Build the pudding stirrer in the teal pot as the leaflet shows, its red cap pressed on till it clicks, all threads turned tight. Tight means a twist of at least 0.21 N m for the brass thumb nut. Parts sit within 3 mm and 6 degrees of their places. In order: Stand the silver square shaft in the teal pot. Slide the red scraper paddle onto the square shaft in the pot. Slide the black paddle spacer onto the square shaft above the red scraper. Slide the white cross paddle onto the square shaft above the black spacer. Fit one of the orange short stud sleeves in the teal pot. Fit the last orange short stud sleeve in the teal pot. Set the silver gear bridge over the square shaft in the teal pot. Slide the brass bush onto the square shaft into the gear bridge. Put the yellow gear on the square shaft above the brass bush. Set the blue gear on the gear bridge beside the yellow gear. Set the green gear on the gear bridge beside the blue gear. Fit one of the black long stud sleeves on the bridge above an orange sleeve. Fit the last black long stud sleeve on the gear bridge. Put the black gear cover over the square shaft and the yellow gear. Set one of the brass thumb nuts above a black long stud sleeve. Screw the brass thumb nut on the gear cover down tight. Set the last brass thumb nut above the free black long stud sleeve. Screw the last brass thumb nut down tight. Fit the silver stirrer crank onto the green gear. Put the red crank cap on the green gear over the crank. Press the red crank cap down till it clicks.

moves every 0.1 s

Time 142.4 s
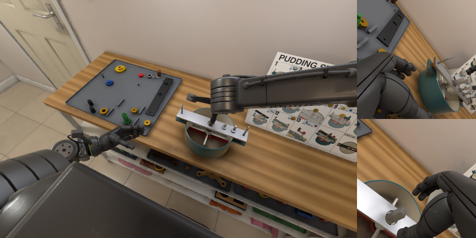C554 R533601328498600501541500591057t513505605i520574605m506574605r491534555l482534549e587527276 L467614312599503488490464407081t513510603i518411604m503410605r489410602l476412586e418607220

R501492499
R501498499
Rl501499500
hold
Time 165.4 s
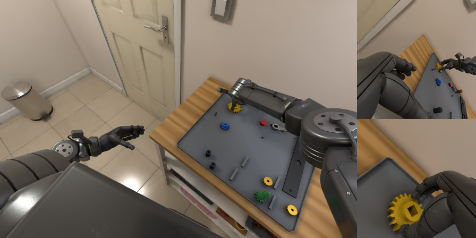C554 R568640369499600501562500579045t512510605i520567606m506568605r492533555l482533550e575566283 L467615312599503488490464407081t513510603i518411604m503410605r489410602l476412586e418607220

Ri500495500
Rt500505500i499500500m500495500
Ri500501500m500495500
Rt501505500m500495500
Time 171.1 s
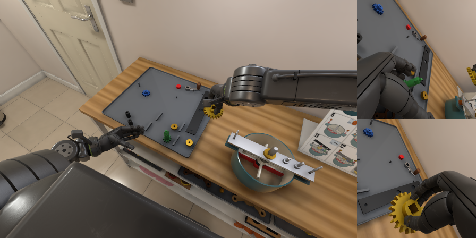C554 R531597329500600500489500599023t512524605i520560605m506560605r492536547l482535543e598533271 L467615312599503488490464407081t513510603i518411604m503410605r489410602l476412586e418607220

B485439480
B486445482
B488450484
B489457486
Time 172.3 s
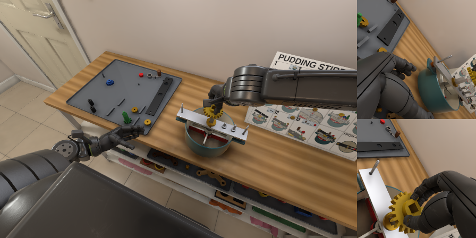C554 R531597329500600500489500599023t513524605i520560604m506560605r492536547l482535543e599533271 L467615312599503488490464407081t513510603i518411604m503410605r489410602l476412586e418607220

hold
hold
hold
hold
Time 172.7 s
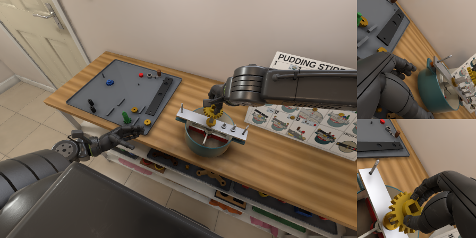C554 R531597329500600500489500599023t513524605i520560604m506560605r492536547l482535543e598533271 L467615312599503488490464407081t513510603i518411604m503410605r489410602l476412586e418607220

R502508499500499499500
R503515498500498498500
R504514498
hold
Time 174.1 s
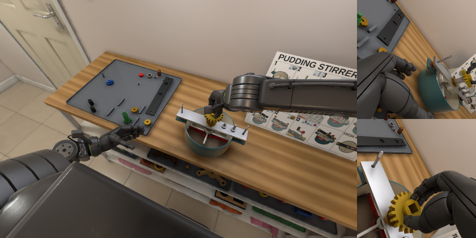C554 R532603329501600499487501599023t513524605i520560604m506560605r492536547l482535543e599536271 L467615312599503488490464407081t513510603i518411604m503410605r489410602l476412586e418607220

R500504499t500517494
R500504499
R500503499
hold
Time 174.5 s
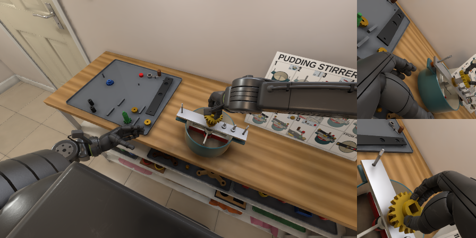C554 R532604329501600499487501599023t512524605i520560604m506560605r492536547l482535543e599537271 L467615312599503488490464407081t513510603i518411604m503410605r489410602l476412586e418607220

hold
hold
R500502498500501500500
R500504498500503500500
R500508498
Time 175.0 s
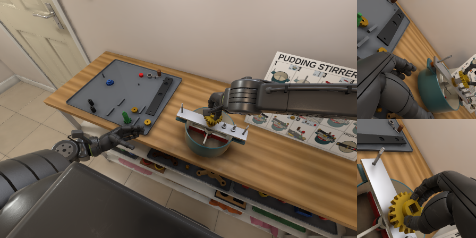C554 R532605329501600499489501599023t512524605i520560604m506560605r492536547l482535543e598538272 L467615312599503488490464407081t513510603i518411604m503410605r489410602l476412586e418607220

R500511499
R500514499
R500514499
R500511498
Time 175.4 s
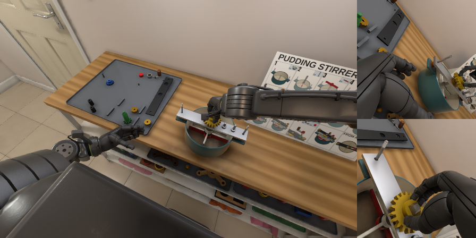C554 R532610329501600499490501599023t512524605i520560604m506560605r492536547l482535543e598541272 L467615312599503488490464407081t513510603i518411604m503410605r489410602l476412586e418607220

R501506499
hold
hold
R500500499
Re498497501
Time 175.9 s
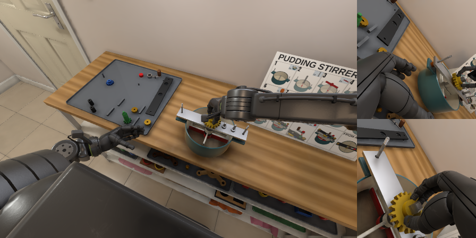C554 R532611329501600499490501599023t512524605i520560604m506560605r492536547l482535543e598542273 L467615312599503488490464407081t513510603i518411604m503410605r489410602l476412586e418607220

hold
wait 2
R501499498t500513496i499495499m500491497
Rt500505499i500498500m500497499
Rt500499500i500501500m500501500
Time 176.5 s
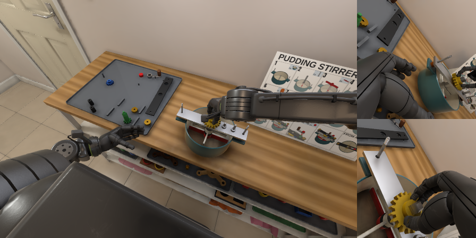C554 R532611329501600499490501599024t512524605i520560604m506560605r492536547l482535543e598541273 L467614312599503488490464407081t513510603i518411604m503410605r489410602l476412586e418607220

Rt500499500i500501500m500501500
Rt500499500i500502500m500502500
Rt500498500i500503500m500502500
Rt500493500i500506501m500505500r500499501l500500501
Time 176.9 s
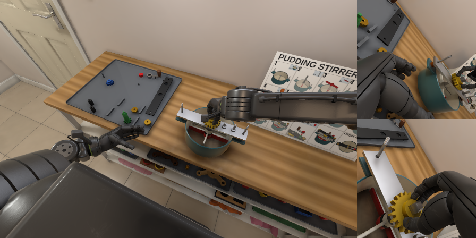C554 R532611329501600499490501599029t512521605i520563605m506562605r492536547l482535543e598541273 L467614312599503488490464407081t513510603i518411604m503410605r489410602l476412586e418607220

Rt500488500i500509501m500507500r500500503l501498502
Rm500505500r500499503l500499503
Ri500502500r500497504
Ri500498500r500498503l500500505
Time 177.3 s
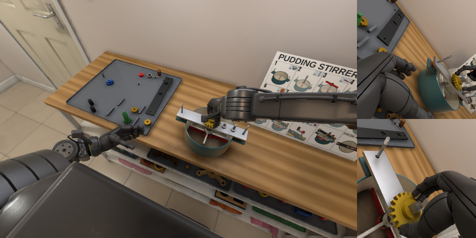C554 R532611329501600499490501599047t512510605i520571606m506569606r492534551l482534545e598541273 L467614312599503488490464407081t513510603i518411604m503410605r489410602l476412586e418607220

Rr500499503
R500498499
R500489499r500500502
R500479499
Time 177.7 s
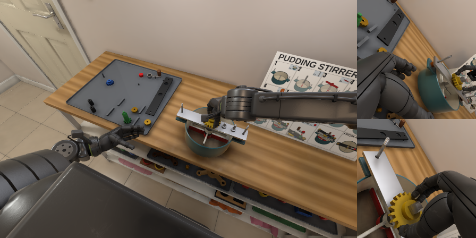C554 R532610329501600499490501599047t512510605i520569606m506569606r492533554l482533550e598541273 L467614312599503488490464407081t513510603i518411604m503410605r489410602l476412586e418607220

R500469499
R500467498r500501501
R500475498
hold
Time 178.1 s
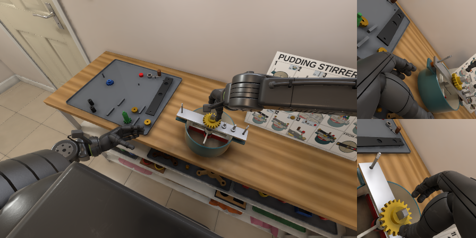C554 R532600329501600499490501599047t512510605i520569606m506569606r492534555l482533550e599535271 L467614312599503488490464407081t513510603i518411604m503410605r489410602l476412586e418607220

hold
hold
hold
hold
B500503500
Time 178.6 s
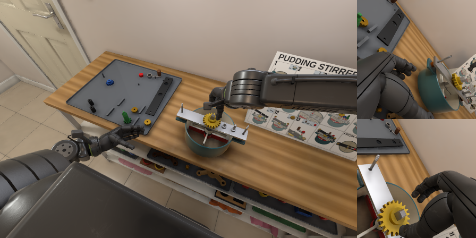C554 R532600329501600499490501599047t512510605i520569606m506569606r492534555l482533550e599535271 L467614312599503488490464407081t513510603i518411604m503410605r489410602l476412586e418607220

B501509500
B501517500
B502524500
R497499501 B502530501
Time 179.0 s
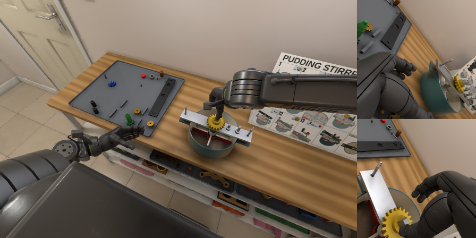C554 R532600329501600499490501599047t512510605i520569606m506569606r492534555l482533550e596535272 L466614312599503488490464407081t513510603i518411604m503410605r489410602l476412586e415607221

B503535501
B503541501
B504547501
B504552501
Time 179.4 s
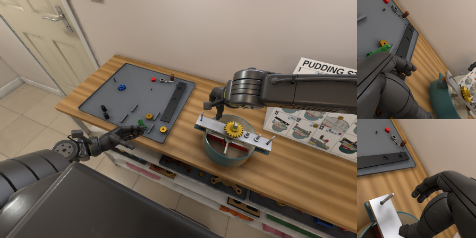C554 R532599329501600499490501599047t512510605i520569606m506569606r492534555l482533550e598535271 L466614312599503488490464407081t513510603i518411604m503410605r489410602l476412586e417607220

B504556501
B504560501
B505563501
B505565501
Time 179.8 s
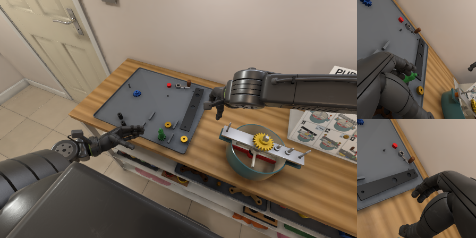C554 R532599329501600499490501599047t512510605i520569606m506569606r492534555l482533550e598535271 L467614312599503488490464407081t513510603i518411604m503410605r489410602l476412586e418607220

B505567501
B505569501
B505569501
B505569502
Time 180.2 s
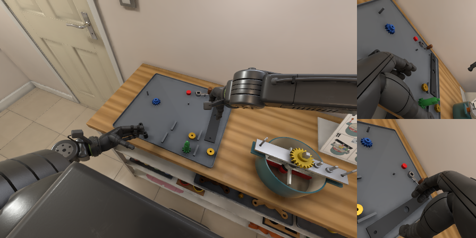C554 R532599329501600499490501599047t512510605i520569606m506569606r492534555l482533550e599535271 L467614312599503488490464407081t513510603i518411604m503410605r489410602l476412586e418607220

B505568502
B505567501
B505564501
B505561501
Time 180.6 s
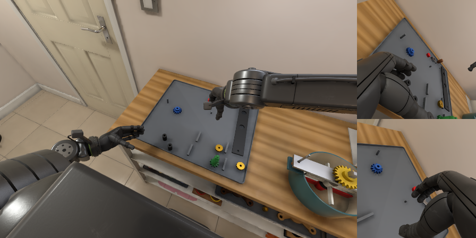C554 R532599329501600499490501599047t512510605i520569606m506569606r492534555l482533550e599535271 L467615312599503488490464407081t513510603i518411604m503410605r489410602l476412586e418607219

B505558501
B504554501
B504549501
B503543501
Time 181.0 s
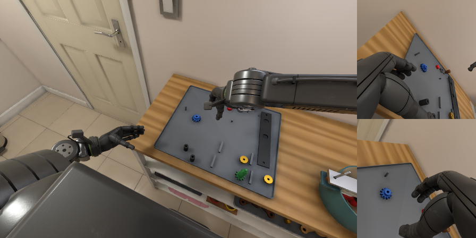C554 R532599329501600499490501599047t512510605i520569606m506569606r492534555l482533550e599535270 L467615311599503488490464407081t513510603i518411604m503410605r489410602l476412586e418607219

B503538501
B502532501
B502526500
B502520500
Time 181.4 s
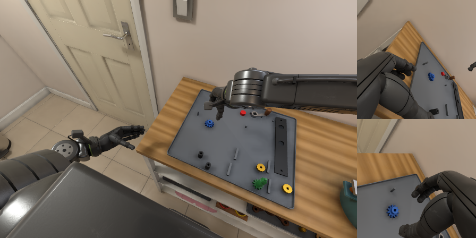C554 R532599329501600499490501599047t512510605i520569606m506569606r492534555l482533550e599535271 L467614311599503488490464407081t513510603i518411604m503410605r489410602l476412586e418607220

B501513500
B500506500
hold
hold
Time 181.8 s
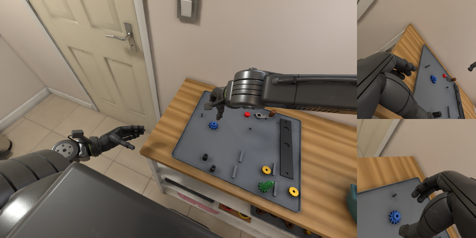C554 R532599329501600499490501599047t512510605i520569606m506569606r492534555l482533550e599535270 L467614311599503488490464407081t513510603i518411604m503410605r489410602l476412586e418607219

hold
hold
hold
hold
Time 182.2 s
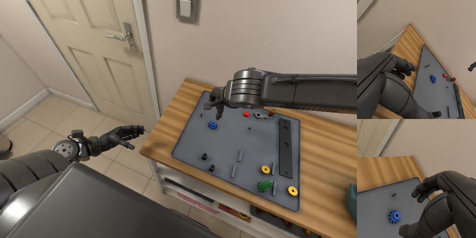C554 R532599329501600499490501599047t512510605i520569606m506569606r492534555l482533550e599535271 L467614312599503488490464407081t513510603i518411604m503410605r489410602l476412586e418607220

hold
hold
R504499504500508500500t500504500i500496500m500496500
R506500510500515500500t501505500i500498500m499497500
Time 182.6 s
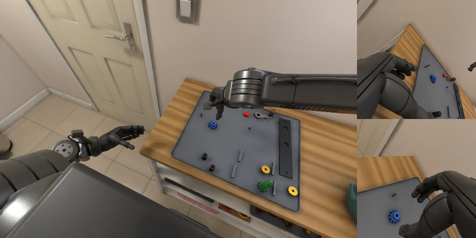C554 R532599329501600499492501600045t512510605i520568606m506568606r492534555l482533550e598535271 L467614312599503488490464407081t513510603i518411604m503410605r489410602l476412586e418607220

R509506516501521500500t500501500i500498500
R510515518501522500500t500503499i500497499m500497499
R512532519501522500500t501510498i499493499m500494498r500500498l501500499
R511547518501520500500t500503500i500498500m500498500r500499500l501500500e483528515
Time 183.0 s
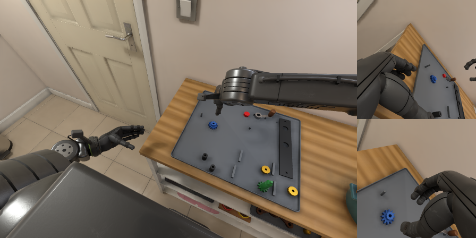C554 R535604336500600499517501599034t513516604i520563605m505563604r492534555l482533549e594539275 L467614312599503488490464407081t513510603i518411604m503410605r489410602l476412586e418607220

R511558518501518500500t500498501i500501501m500502501r500500501e483536514
R511561517501516500500r500500501e481538513 Le500500499
R508556512501513500500t500497500
R506547507501508500500
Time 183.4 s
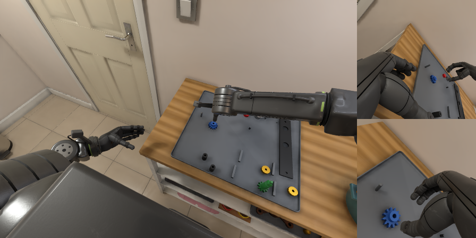C554 R539624342500600499536501593037t513515605i520564606m505565605r492534556l483533550e588551279 L467614312599503488490464407081t513510603i518411604m503410605r489410602l476412586e418607219

R503530502501504500500
hold
hold
R500500499
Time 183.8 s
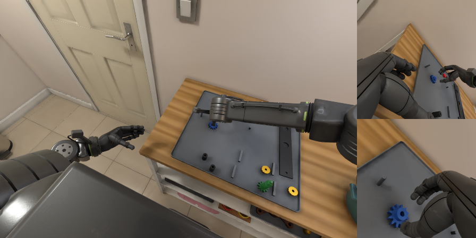C554 R540632343500600500540500592038t513514604i520564606m505565605r492534556l483533550e586556280 L467614312599503488490464407081t513510603i518411604m503410605r489410602l476412586e418607220

hold
R500500499
R500504500
R500509500
R500513500
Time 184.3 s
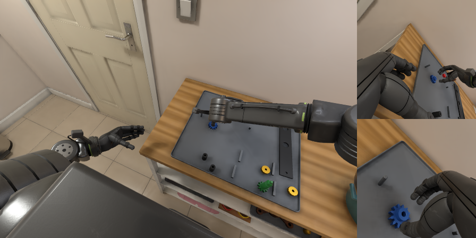C554 R539633343500600500540500592038t513514604i520564606m505565605r492534556l483533550e586558280 L467614312599503488490464407081t513510603i518411604m503410605r489410602l476412586e418607220

R500515500
R500514499
R501512499
R501508499e497503501
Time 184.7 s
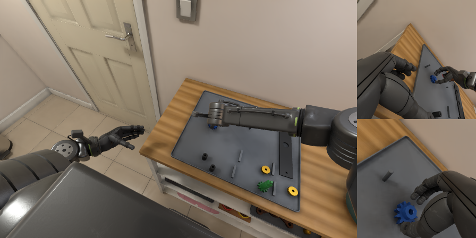C554 R539638343500600500540500592038t513514604i520564606m505565605r492534556l483533550e585561280 L467614312599503488490464407081t513510603i518411604m503410605r489410602l476412586e418607220

R501505499
hold
hold
hold
Rt500506500i500494500m500495500
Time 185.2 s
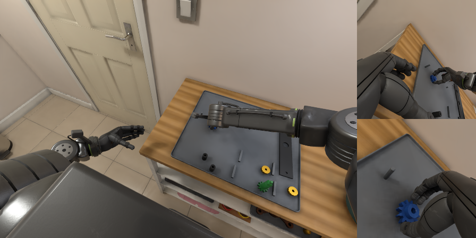C554 R539640343500600500540500592038t513514604i520564606m505565605r492534556l483533550e584561280 L467614312599503488490464407081t513510603i518411604m503410605r489410602l476412586e418607220

hold
Ri500493500m500495500
Rt500505500m500495500
Ri500499499m500495500
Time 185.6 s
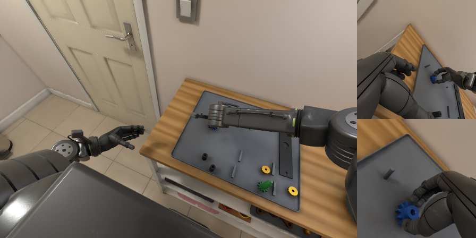C554 R539640343500600500540500592027t513519605i520558606m505559606r492534556l483533550e584561280 L467614312599503488490464407081t513510603i518411604m503410605r489410602l476412586e418607220

Rt500501500i500498500m500499500
Rt500507498i500494498m500497498r500500499
Rt501514496i499491498m500493497r500500497l500500498
Rt502519494i499490497m500491496
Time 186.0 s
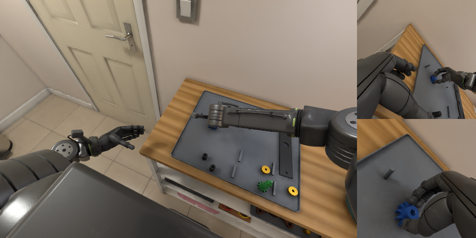C554 R539640343500600500540500592025t512519605i520555605m505558605r492534554l482533549e584561280 L467614312599503488490464407081t513510603i518411604m503410605r489410602l476412586e418607220

Rt502519495m500491497l500500498
Rr500500498l500500498
Rr500500498
R500493499r500500498l500500498
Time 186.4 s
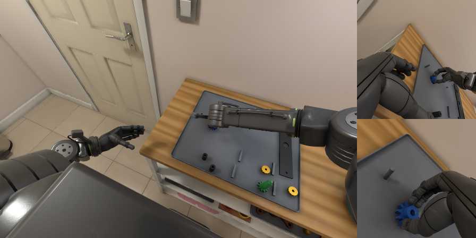C554 R539640343500600500540500592025t513519605i520554605m506558605r492534552l482533546e584561280 L467614312599503488490464407081t513510603i518411604m503410605r489410602l476412586e418607220

R500482499
R501465496r500500498l500501498
R501450492e514468496
R502439487e516460494 Le500500500
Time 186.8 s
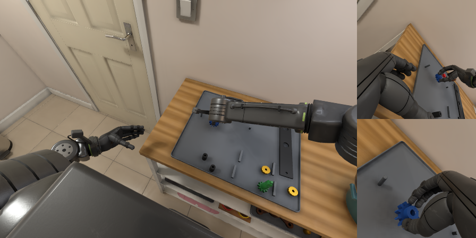C554 R540630342500600500540500592025t513519605i521554605m506558605r492534549l482534544e587555279 L467614311599503488490464407081t513510603i518411604m503410605r489410602l476412586e418607219

R502434483r500501498l500501499e517457491
R503432479e514450489
R503433477e509438486
R503443472500501500500e503433484
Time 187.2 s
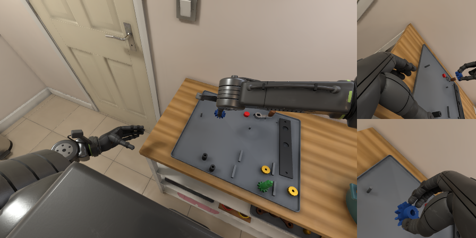C554 R540608337500600501540499592025t513519605i521554605m506558605r492534548l482535543e592538276 L467614312599503488490464407081t513510603i518411604m503410605r489410602l476412586e418607220

R504460465r499501499l500500499e500437481
R504478466e499455484
R504491477
hold
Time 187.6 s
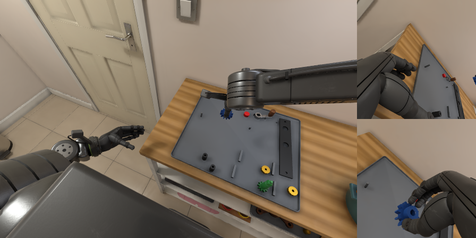C554 R541597327500600501540499591025t513519605i521554605m506558605r491535547l481535542e593522271 L467615312599503488490464407081t513510603i518411604m503410605r489410602l476412586e418607220

hold
R500500499499500500500
hold
hold
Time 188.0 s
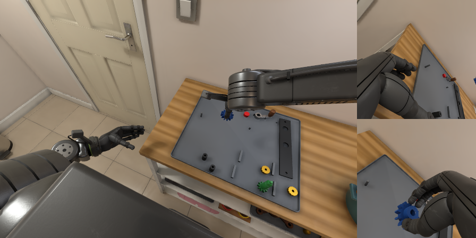C554 R541597326500600500540500591025t513519605i521554605m506558605r491535547l481535542e592521270 L467615312599503488490464407081t513510603i518411604m503410605r489410602l476412586e418607220

hold
hold
hold
B500496500
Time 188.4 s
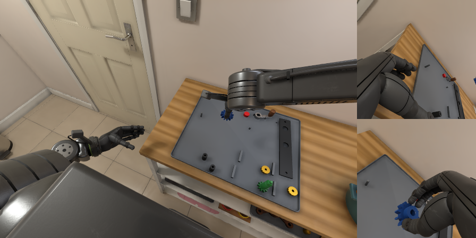C554 R541597326500600500540500591025t513519605i521554605m506558605r491535547l481535542e592521270 L467615312599503488490464407081t513510603i518411604m503410605r489410602l476412586e418607220

B499490500
R502499498 B498482500
B498474499
B497466499
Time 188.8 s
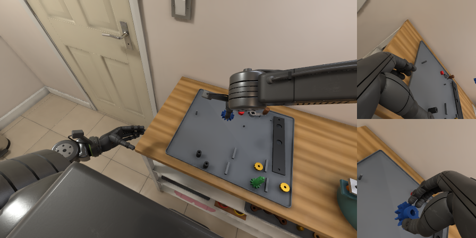C554 R542597326500600500540500591025t513519605i521554605m506558605r491535547l481535542e592521271 L467615311599503488490464407081t513510603i518411604m503410605r489410602l476412586e417607220

B497459499
B496453500
B496448499
B495443499
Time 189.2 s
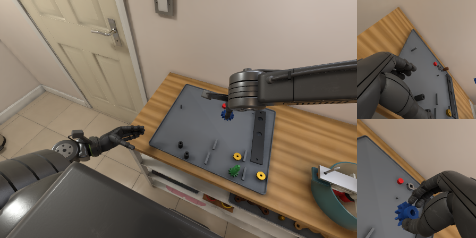C554 R542597326500600500540500591025t513519605i521554605m506558605r491535547l481535542e590521271 L467615311599503488490464407081t513510603i518411604m503410605r489410602l476412586e416607221

B495438499
B495434499
B494431499
B494429499
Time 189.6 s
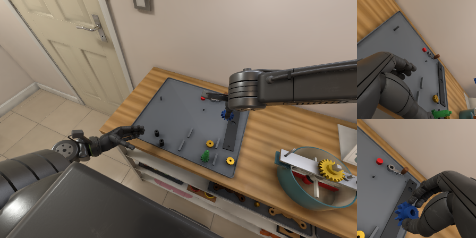C554 R542597326500600500540500591025t513519605i521554605m506558605r491535547l481535542e589521272 L467615311599503488490464407081t513510603i518411604m503410605r489410602l476412586e415607221

B494427499
B494426498
B494427498
B494428499
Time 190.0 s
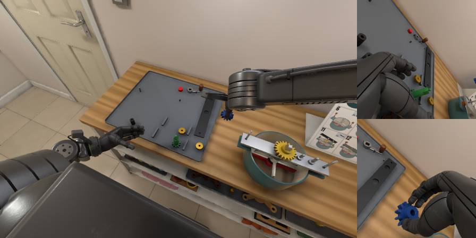C554 R541597326500600500540500591025t513519605i521554605m506558605r491535547l481535542e589521272 L467615312599503488490464407081t513510603i518411604m503410605r489410602l476412586e414607222

B494429499
B494432499
B495435499
B495439499
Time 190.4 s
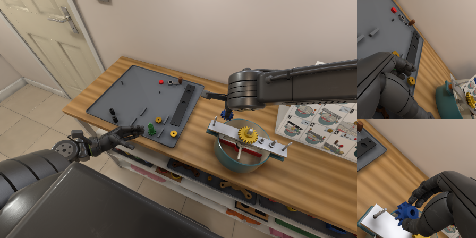C554 R541597326500600500540500591025t513519605i521554605m506558605r491535547l481535542e589521272 L467614312599503488490464407081t513510603i518411604m503410605r489410602l476412586e414607222

B495444499
B496450499
B497456499
B497463499
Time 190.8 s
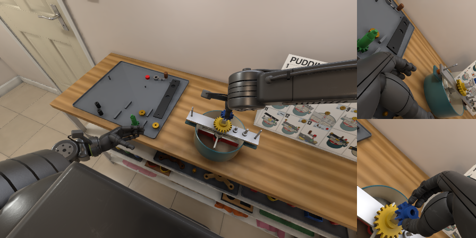C554 R541597326500600500540500591025t513519605i521554605m506558605r491535547l481535542e590521272 L466614312599503488490464407081t513510603i518411604m503410605r489410602l476412586e415607221

B497470499
B498476500
B499484500
B499492500
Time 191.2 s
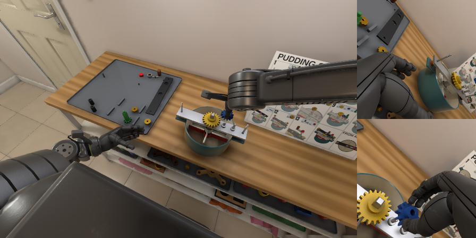C554 R541597326500600500540500591025t513519605i521554605m506558605r491535547l481535542e591521271 L466614312599503488490464407081t513510603i518411604m503410605r489410602l476412586e417607220

hold
hold
hold
hold
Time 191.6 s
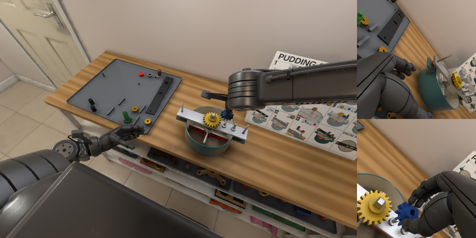C554 R542597326500600500540500591025t513519605i521554605m506558605r491535547l481535542e593521270 L467615312599503488490464407081t513510603i518411604m503410605r489410602l476412586e418607220

hold
R504508499500503499500
R505516500500505499500
R505523500500506498500
